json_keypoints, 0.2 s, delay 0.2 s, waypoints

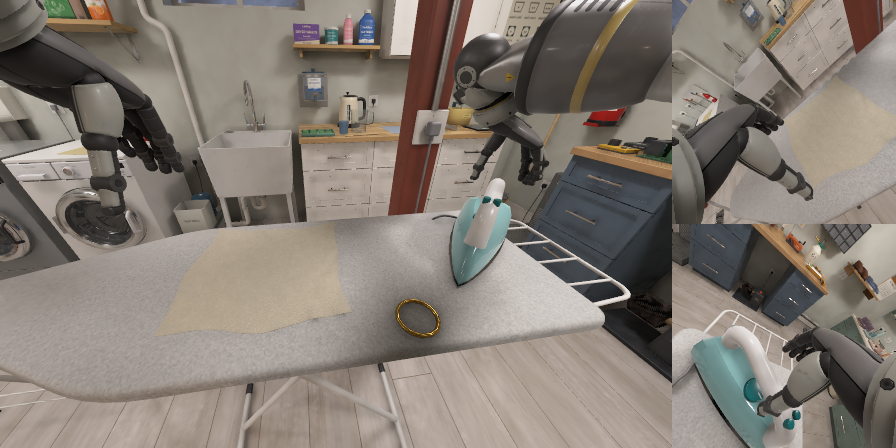R 722 -386 1048, 0 0 -100, -28 -96 0, 75, tips 13 -4 104, 18 83 105, 3 83 105, -10 84 102, -23 82 89. L 582 136 1122, 0 0 -100, -100 0 0, 81, tips 13 10 103, 18 -89 104, 3 -90 105, -11 -90 102, -24 -88 86. Camera 355 -13 1201, 84 -12 -53, -14 -99 0
{"right": {"points": [722.0, -386.3, 1168.3, 735.6, -340.8, 1048.4, 709.0, -431.8, 1048.3], "thumb": [12.8, -4.4, 104.4], "index": [17.7, 82.8, 105.4], "middle": [3.4, 83.1, 105.2], "ring": [-10.4, 83.5, 102.2], "little": [-22.8, 82.0, 88.9]}, "left": {"points": [581.6, 136.1, 1242.4, 531.3, 136.1, 1122.4, 631.9, 136.2, 1122.4], "thumb": [12.6, 10.3, 103.3], "index": [17.7, -89.0, 104.3], "middle": [3.4, -89.5, 105.3], "ring": [-10.5, -90.1, 102.1], "little": [-23.6, -87.9, 85.7]}}

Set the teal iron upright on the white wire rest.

{"right": {"points": [721.9, -386.4, 1165.7, 742.3, -343.9, 1045.7, 702.0, -429.0, 1045.7], "thumb": [12.7, -4.5, 104.3], "index": [17.7, 82.9, 105.4], "ring": [-10.5, 83.7, 102.2], "little": [-23.1, 82.1, 88.4]}, "left": {"points": [582.0, 135.9, 1241.8, 531.6, 135.9, 1121.9, 632.2, 135.9, 1121.8]}}
